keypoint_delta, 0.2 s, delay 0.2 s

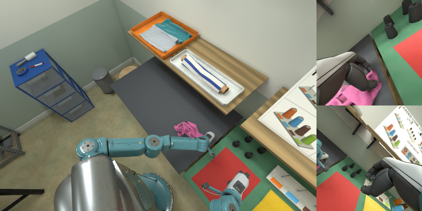R 248 790 45, 21 97 16, 77 -26 58, 30, tips 15 25 124, 21 69 126, 4 69 125. L 209 1057 301, 1 100 0, -62 1 -78, 30, tips 15 -25 124, 21 -70 125, 4 -71 125. Base. Camera 1073, -11 86 50, 99 13 0

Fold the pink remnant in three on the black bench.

R500500500t500500500i500500500m500500500 L500501500519500524481501477t502473491i499519495m500511497 B500500500
